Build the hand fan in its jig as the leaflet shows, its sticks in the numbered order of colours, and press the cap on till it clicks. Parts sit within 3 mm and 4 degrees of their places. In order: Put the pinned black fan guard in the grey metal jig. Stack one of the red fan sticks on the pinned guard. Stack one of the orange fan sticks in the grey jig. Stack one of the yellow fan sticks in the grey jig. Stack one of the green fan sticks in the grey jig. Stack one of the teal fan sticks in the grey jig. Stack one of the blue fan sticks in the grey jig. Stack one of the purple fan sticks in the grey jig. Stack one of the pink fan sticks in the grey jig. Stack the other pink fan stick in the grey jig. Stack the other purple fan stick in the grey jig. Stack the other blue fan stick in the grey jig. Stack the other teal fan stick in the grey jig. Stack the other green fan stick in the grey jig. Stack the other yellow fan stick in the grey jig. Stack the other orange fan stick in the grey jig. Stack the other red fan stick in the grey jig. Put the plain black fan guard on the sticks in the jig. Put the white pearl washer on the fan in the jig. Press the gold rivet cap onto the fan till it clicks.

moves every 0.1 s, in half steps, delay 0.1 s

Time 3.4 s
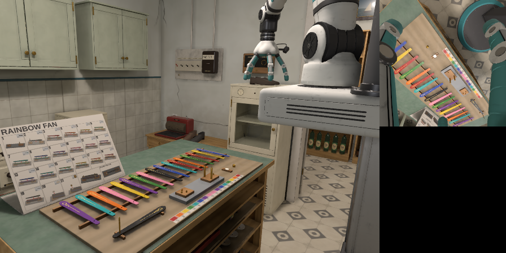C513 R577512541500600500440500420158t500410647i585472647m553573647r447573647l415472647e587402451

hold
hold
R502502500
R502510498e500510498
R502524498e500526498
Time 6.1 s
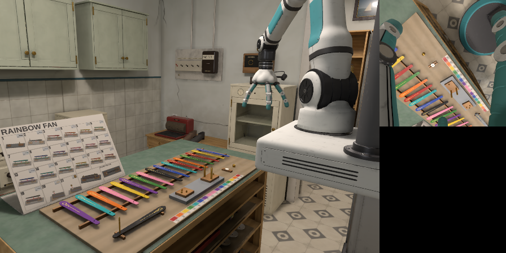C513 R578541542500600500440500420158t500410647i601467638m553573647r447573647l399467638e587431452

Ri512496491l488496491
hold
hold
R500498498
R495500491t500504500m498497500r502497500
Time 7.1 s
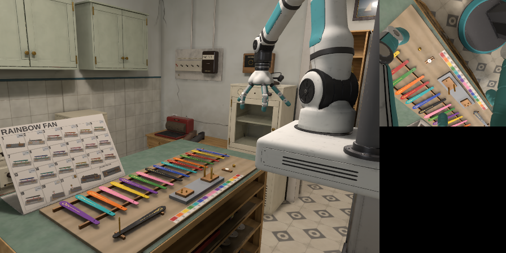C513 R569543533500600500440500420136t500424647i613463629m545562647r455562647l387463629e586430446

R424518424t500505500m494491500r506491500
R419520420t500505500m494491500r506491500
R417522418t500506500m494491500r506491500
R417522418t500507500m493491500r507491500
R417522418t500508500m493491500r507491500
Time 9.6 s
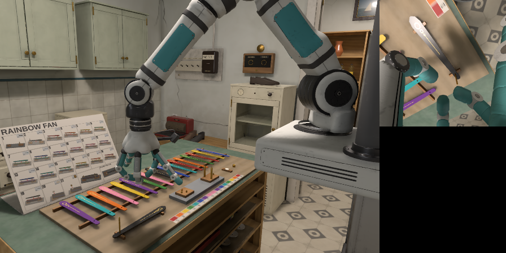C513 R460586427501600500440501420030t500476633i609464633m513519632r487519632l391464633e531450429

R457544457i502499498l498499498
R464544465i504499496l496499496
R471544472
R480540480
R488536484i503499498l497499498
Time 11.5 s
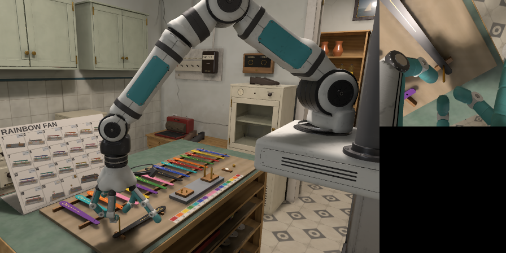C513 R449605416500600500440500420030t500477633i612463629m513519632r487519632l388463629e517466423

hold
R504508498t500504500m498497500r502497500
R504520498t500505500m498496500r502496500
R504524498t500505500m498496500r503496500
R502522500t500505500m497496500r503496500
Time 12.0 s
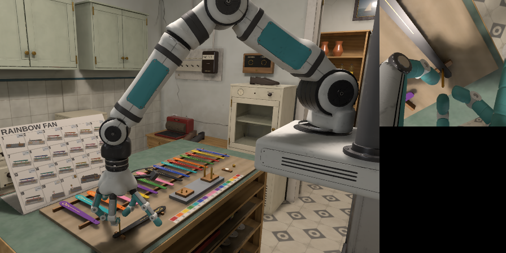C513 R449608416500600500440500420022t500481633i612463629m511516633r489516633l388463629e516468423

R502518500t500505500m497496500r503496500
R502512500t500505500m497496500r503496500
Rt500505500m497496500r503496500
Rt500505500m497496500r503496500
Rt500505500m497496500r503496500
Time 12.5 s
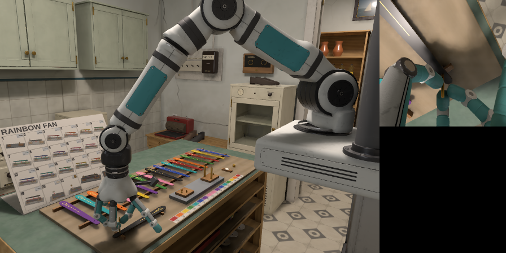C513 R449612416500600500440500420008t500489633i612463629m507510633r493510633l388463629e514470423

Rt500505500m497496500r503495500
Rt500505500m496495500r504495500
Rt500502500m495495501r505494501
Rt500504496i499501501m496497495r503497495l501501501
Rt500508492i495502505m495494491r505494491l505502505
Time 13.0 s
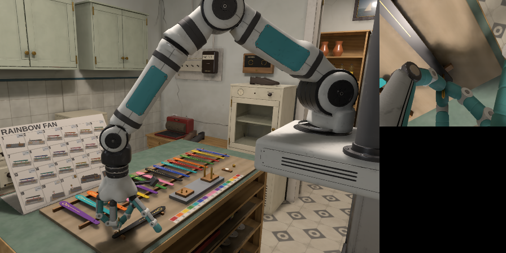C513 R449611416500600500440500420000t500492634i612463630m506506635r495506636l388463630e514470423

Rt500512489i494502505m493492489r507492488l506502505
Ri494502505m494492492r507492491l506502505
Rt500510491i494502505l506502505
R504492500i494502505l506502505
R504486500i494502504l506502504
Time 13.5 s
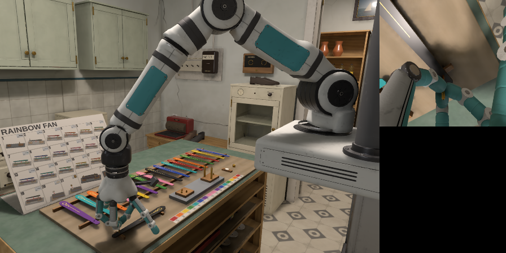C513 R449611416500600500440500420000t500494632i604466637m506506632r495506633l396466637e514470423

R505476505i495502504l505502504
R511462511
R528438536i496501502r506493492l504501502
R545420558i499500500l501500500
R557422575
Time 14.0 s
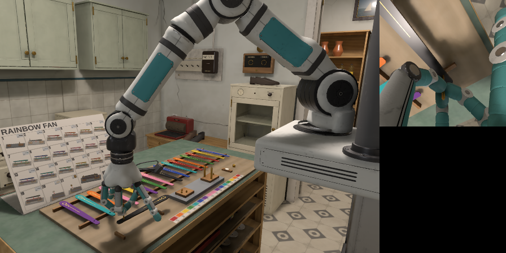C513 R455598423500600500440500420000t500494632i597469642m506506632r494506633l403469642e522459427

R565438582502500498500i497501502l503501502
R566464586
R566486586
R566496586
R566498585502500498500
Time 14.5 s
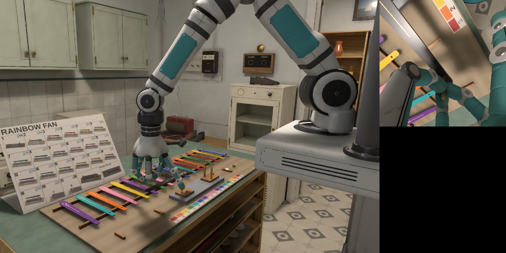C513 R472590446500600500440500420000t500494632i594469643m506506632r494506633l406470643e535447437

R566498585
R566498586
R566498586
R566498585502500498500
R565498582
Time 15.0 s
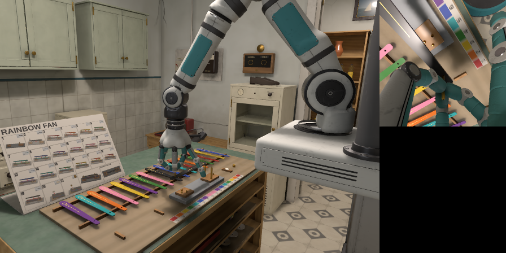C513 R489590469501600501440501420000t500494632i594470644m506506632r494506633l406470644e543443448

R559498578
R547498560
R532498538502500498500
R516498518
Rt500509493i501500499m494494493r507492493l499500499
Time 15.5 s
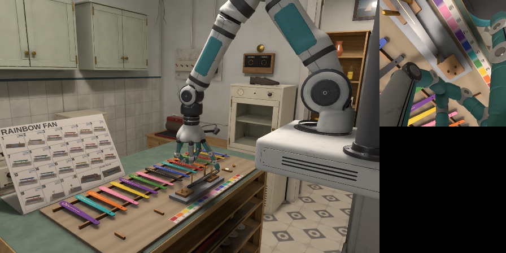C513 R499590483501600502440502420000t500495631i594470644m505505631r495506632l406470644e548442454

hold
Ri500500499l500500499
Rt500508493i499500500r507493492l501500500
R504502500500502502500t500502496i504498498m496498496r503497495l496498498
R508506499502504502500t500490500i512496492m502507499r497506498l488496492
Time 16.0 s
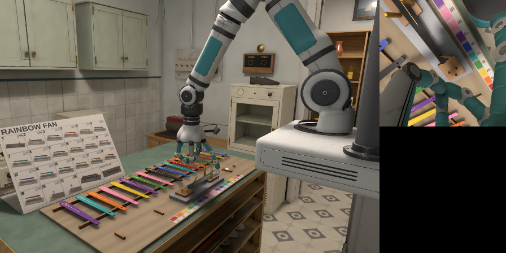C513 R499590483501600502440502420000t500495631i595469643m506505631r494506632l405469643e548442454

R512514497502506504500t500483503i516495488m507513501r493512501l484495488
R515518494501508506500t500484503i514495489m507513502r493512501l486495489
R517520494501510506500
R517522494503510508500r497504501
R517524494503510508500i501500499l499500499
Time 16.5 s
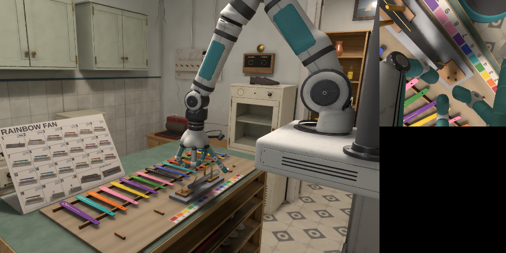C513 R503595482496600504434501425028t500477633i612463629m513518632r487518632l388463629e547443455

R519522494503510506500
R517518494503510506500
R515516494501508506500i502500498l498500498
R510512497502506504500
R508508499i503499497l497499497
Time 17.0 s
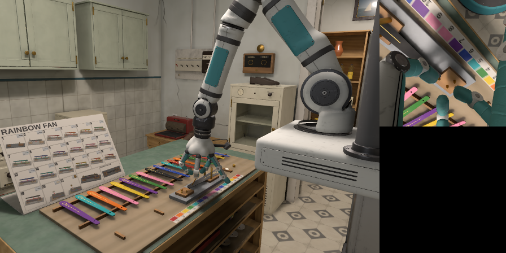C513 R506601480492599507428499431030t500477633i611464631m514519633r486518633l389464631e545445456

R504502498500502502500
hold
hold
hold
R499510506t500502500i501500499m499499500r501499500l499499499
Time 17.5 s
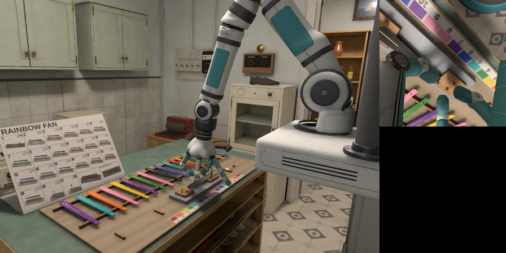C513 R506601480491599507427498431030t500477633i612464630m514519633r486518633l388464630e545445456

R497520512502498500500t500505500m497496500r503496500
R495524511502500502500t500505500
R493520509502500504500t500505500i502499498m497496500r503496500l499500499
R495514505t500505500m497496500r503496500
R498508504502500502500t500505500m497496500r503496500
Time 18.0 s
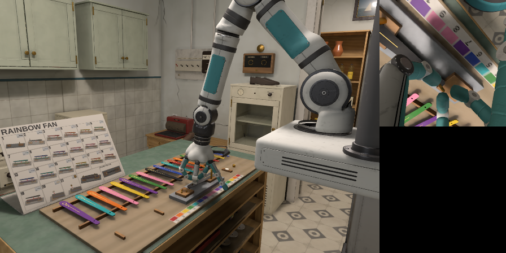C513 R504607483489599508428498431017t500484633i611464631m510514633r490514633l388463630e541449460

R502504502t500505500m497496500r503496500
Rt500505500m497496500r503496500
Rt500505500m497496500r503496500
Rt500505500m497496500r503496500
Rt500505500m496495500r504495500
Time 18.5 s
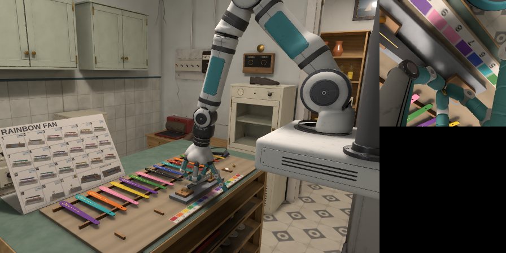C513 R504607483489599508428498431004t500492633i612464630m507508634r493508634l389464631e540449460

Rt500500499m495495501r502498500
R502500500t500503497m498498497r503497497
Rt500508493i498501502m496496493r505494492l501500501
Rt500510492i494502505m496496493r506493492l505502504
Rt500509493i492503507m496496495r505493493l507502506
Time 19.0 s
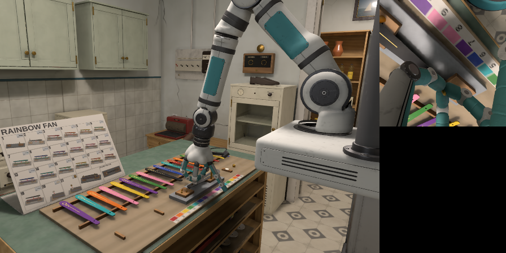C513 R504608483489599508428498431000t500493632i610464632m505506632r494508634l391464632e540450460

Ri492502506m497496496l506502505
R502496500i496501503l506502505
R502494500498500498500i498501502l505502504
R500492500497500494500
R498488500493500491500
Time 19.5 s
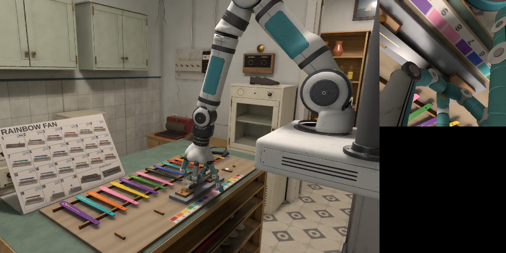C513 R503607483491599507428498431000t500494632i600468640m505505632r495508633l399467639e540449460

R496486498490498487500
R494486497486498482500i499500500r503492494l501500501
R490486497485498478500
R488486497483498476500i498500501
R490488497483498476500i495501503
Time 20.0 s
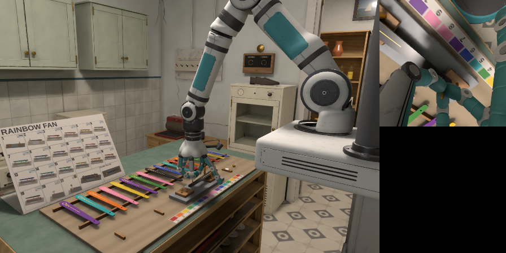C513 R501603482508599494429502430000t500494632i599468640m505505632r494508633l401468640e538451460

R492492497485498476500
R494496497488498480500r503492494
R496498500491498487500i498501501
R500498500495498493500
hold
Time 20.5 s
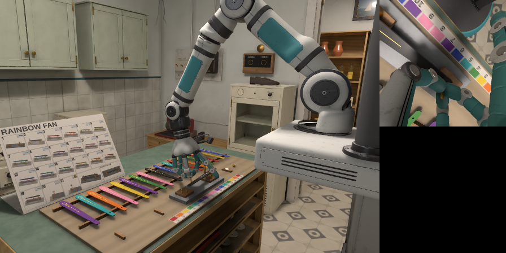C513 R500602481524596485431506428000t500494632i594469643m505505632r494508633l401468640e533456462

R502498500i498501501
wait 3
R504500500
Ri498500500r503492494
R502500500
Rt500508493i498501501
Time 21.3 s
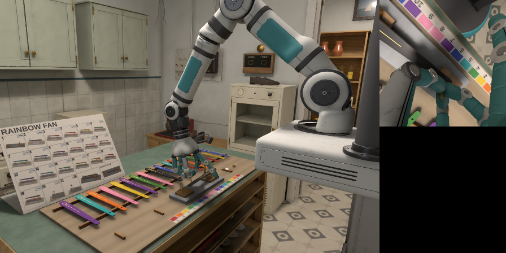C513 R500603481524596485431506428000t500494632i590470645m505505632r494508633l401468640e533457463

hold
hold
R502500498502502502500
R498500496505502507500
R497502492509504511500
R493502489510506515500
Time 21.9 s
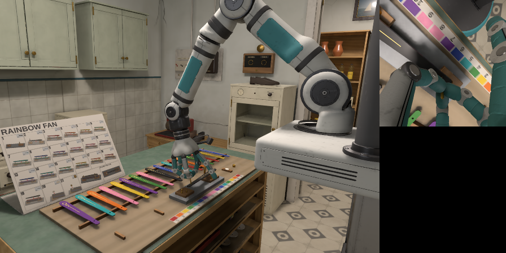C513 R499603480521597487430505429000t500494632i589471645m505506632r494508633l401468640e534455461

R493504487510506517500
R493504489510504517500
R495502491509504513500
R497500494507504509500
Rm497497497r502492495
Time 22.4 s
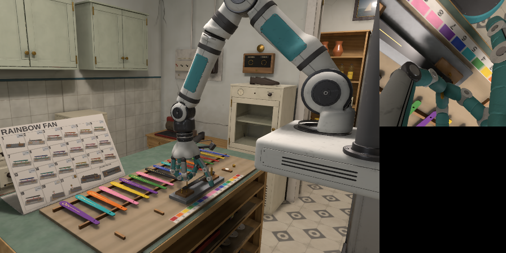C513 R496604477507600495426502433000t500494632i589471645m505506632r494508633l401468640e535452458

hold
hold
R502502500
R502508500498498500500
R502510500
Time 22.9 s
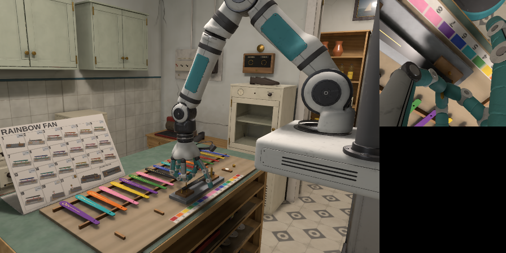C513 R496606477506600495426501432000t500494632i589471645m505506632r493507633l401468640e535453458

R502508500
R502504500
R502502500
hold
R502500500
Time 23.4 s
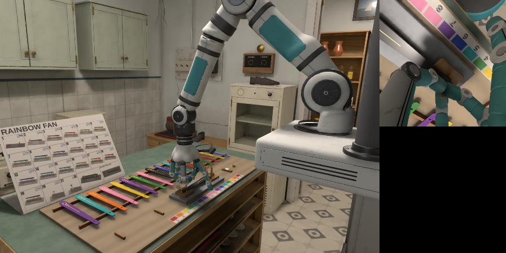C513 R496607477506600495427501432000t500494632i589471645m505506632r493507633l401468640e534454459

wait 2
Rt500506494m498498498r503494496
Rt500502498m499499499r501498498
R502500500t500499500m500501500r499500500
Rr499500500
Rt500499500m501501500r499501500
R504496500t500499500m501501500
R504482500t500497500m502503500r498503500
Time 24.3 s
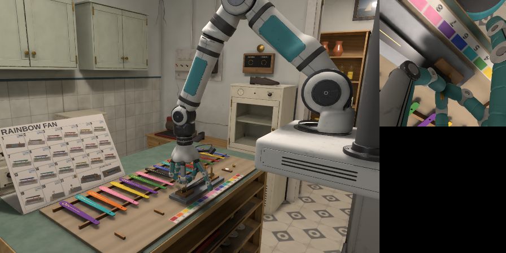C513 R496607477506600495426501432003t500492632i589471645m506507632r492509634l401468640e534454459

R503464504t500492500i508497496m504505500r497506499l496499497
R501452522t500490500i513496492m505508500r496508499l493498495
R501450544500496500500t500489500i517494489m506509500r495508499l493498494
R499466578502494502500t500492501i515495489m505507501l493498494
R497486606502492502500i511496491r498503500l493498494
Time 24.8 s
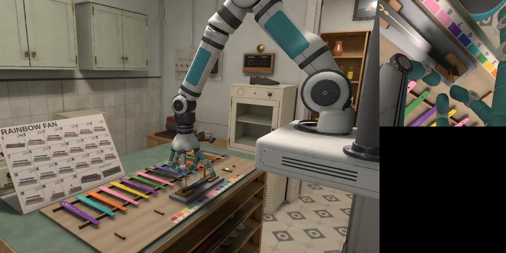C513 R495597487505600496428501430026t500479632i606466635m512516632r487518632l394466635e540450460

R498500619502490502500t500498500l494498495
R498500621504490502500i503499497l496499496
R498498621503490504500i502499498l498499498
R498500621503490504500
R500514619503490504500
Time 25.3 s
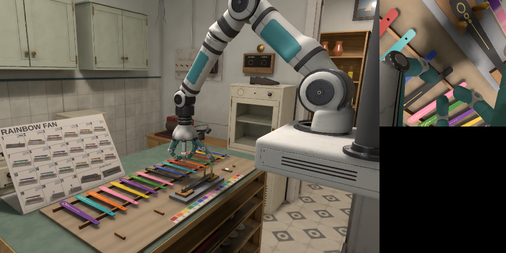C513 R494597519503600498435500424030t500477632i612463629m513518633r486519632l387463629e541458475

R502532615504490502500
R514556604504490502500
R526572588503492504500
R529562560503494504500
R524542533504496502500
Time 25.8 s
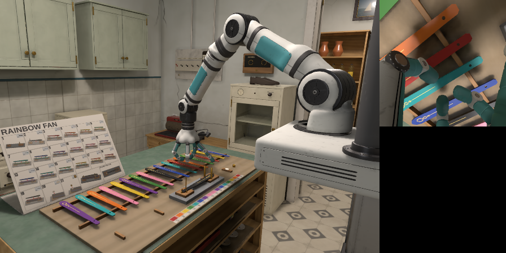C513 R498611545500600499441499419030t500477632i612463629m513518633r486519632l387463629e541474491

R512518514
hold
R500498498
hold
hold
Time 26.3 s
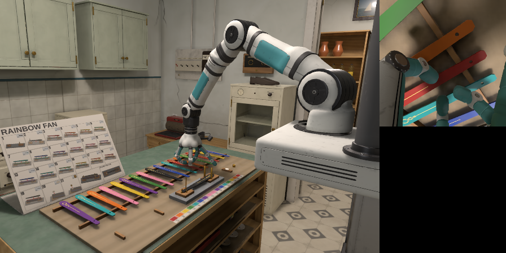C513 R499614547500600500442500418030t500477632i612463629m513518633r486519632l387463629e541476492

hold
hold
R500496498
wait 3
R502514500498498500500t500503500m498497500r502498500
R502526500t500505500m497496500r503496500
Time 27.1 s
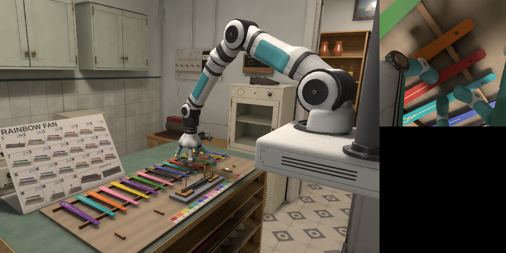C513 R499614547500600500442500418029t500477632i612463629m513518633r486519632l387463629e541477492

R502524498m497496500
R502512498t500504500m497496500r503496500
Rt500504500m497496500r503496500
Rt500502500m499499499r502498500
Rt500501499i499501501m498498498r501499499l502501501
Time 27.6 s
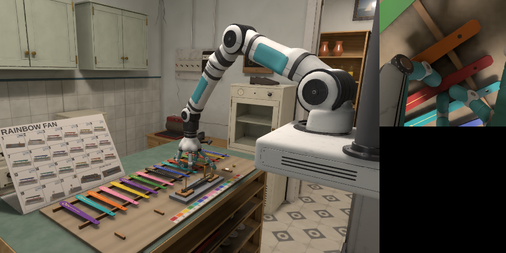C513 R499619547500600500443500418016t500484633i612463629m509513633r490513633l387463629e540479494

Rt500502498i495502505m498497497r501499498l505502504
Ri494502505l506502505
Rt500503499i494502505m499497499r501498499l506502505
R502498498i494502505l506502505
R502492498i494502505l506502505
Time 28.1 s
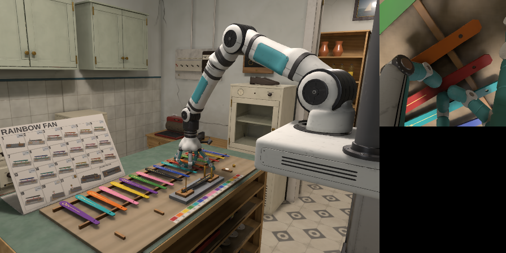C513 R499618547500600500443500418014t500484632i606465635m508512632r491513632l390464631e540479493

R502480498t500503498i494502504l506502505
R502466496500502500500i495502503r501497498l506502505
R502440482500512500500i496501502l506502504
R503420462500528500500t500504497i495502503l506502504
R504418436500548500500i495502503l506502504
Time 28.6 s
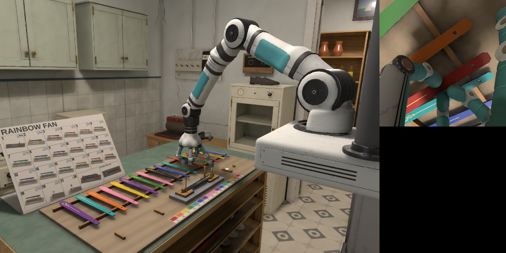C513 R499609544500600500438500422014t500484633i598468640m508512632r491513632l398467638e543469488

R506432414498564500500l506502504
R505460404498572500500
R503484404500574500500l504501502
R505496404498574500500
R505498404498574500500
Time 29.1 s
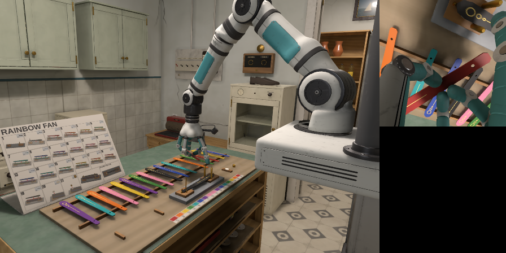C513 R500597521500600501404500473014t500484633i594470643m508512632r491513632l406469642e545454474

R506498402498574500500
R506498402500572500500
R507498406500572500500
R507498412498568500500
R506500434498552500500
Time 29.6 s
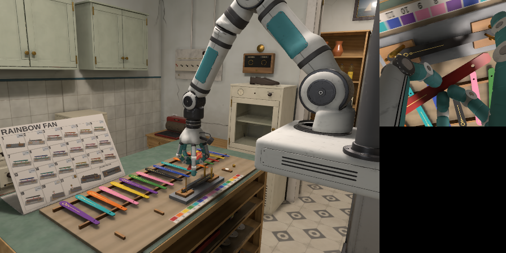C513 R501597495500600501408500540014t500484632i594470643m508512632r491513632l407470643e545447461

R505502458498534500500m500498500
R502502480498516500500
R503500494
hold
hold
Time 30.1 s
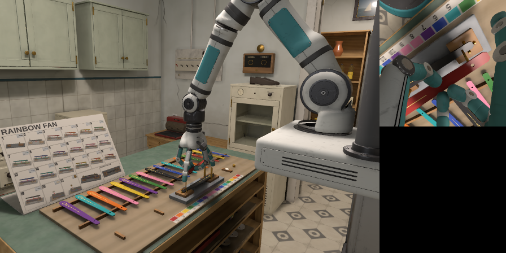C513 R501597487501600500419501558014t500484632i594470643m509511633r491513632l407470643e544446459

hold
hold
hold
R504498502
hold
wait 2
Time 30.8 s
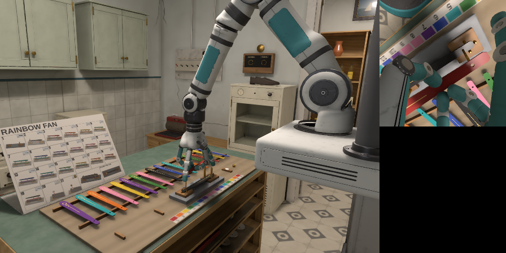C513 R502597487501600500419501558014t500484632i594470643m509511633r491513632l407470643e544446459

R504508500490506497500
R506516503483508492500
R503518504487506494500
R502514502
R504512498
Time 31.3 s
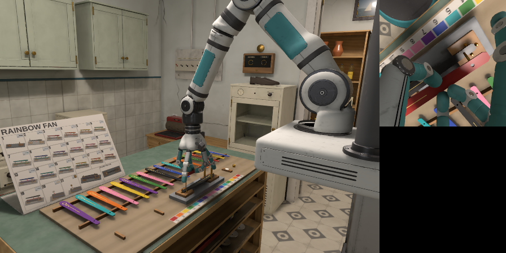C513 R502601487504600491421509561014t500484632i594470643m509511633r491513632l407470643e541450463

R504514498
R502524500
R502532500r500497499
R502538500
R502538500
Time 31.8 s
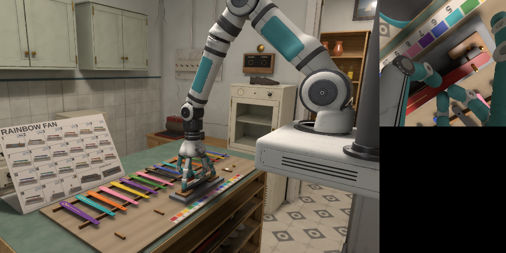C513 R502608487504600491421509561014t500484632i594470643m509512633r491513632l407470643e537455466

R502530500
R504520500
hold
hold
R502498500
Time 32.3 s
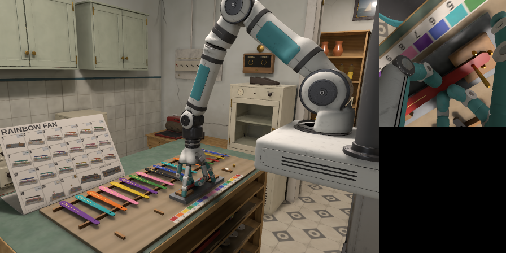C513 R502613487504600491421509561014t500484632i594470643m509512633r491513632l407469643e535458468

hold
Rm500499500
R502500500t500501499r500499500
Rt500499500m500501500r500501500
Rm501501500
Rt500499500r499501500
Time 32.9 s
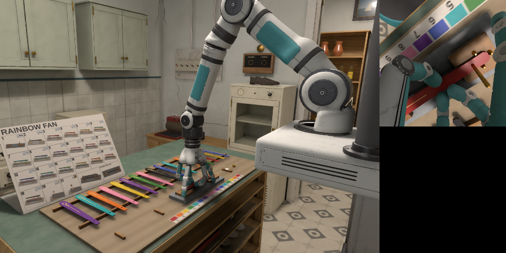C513 R502614487504600491421509561015t500484632i594470643m509512633r491513632l407469643e535459468

Rt500498500m501502500r499502500
R502494500t500496500m502503500r497503500
R502482500t500494500i506498496m505506500r496505500l494498496
R502464500i512496492l487496492
R503442504500496500500i513496491m503504500l486496490
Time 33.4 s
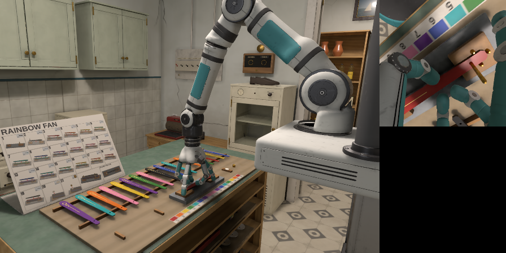C513 R502610487504600491421508561027t500478633i599468640m513517633r488517632l401468639e536456467

R505432513500490500500i510496492l488496491
R505448539502472500500i508497494l492498494
R506472567502454500500
R507490590502442502500i504499497l498499498
R508496600504434502500
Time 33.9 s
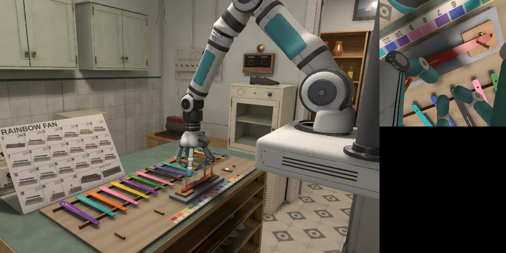C513 R503599500505600494406507534030t500477633i612464630m514519633r487518632l388464630e543452468

R508498600504432502500l499500499
R508498600503430504500l497499497
R510498600502430504500
R510500600502432504500
R508508600503432504500
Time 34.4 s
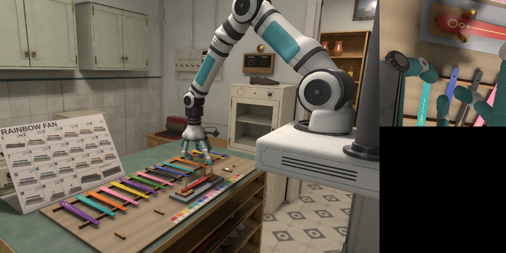C513 R505599528504600498405503470030t500477633i613464629m514519633r487518632l389464631e545458480

R508518598503430504500
R509544596502432504500
R507566592500438504500
R506562569500452504500
R505540543502468502500
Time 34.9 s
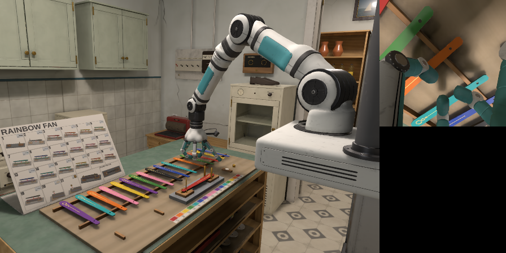C513 R506611552501600499437500422030t500477633i613464629m514519633r487518632l389464631e545475494

R504518519502484502500
hold
R500500498502500500500
hold
R500498498
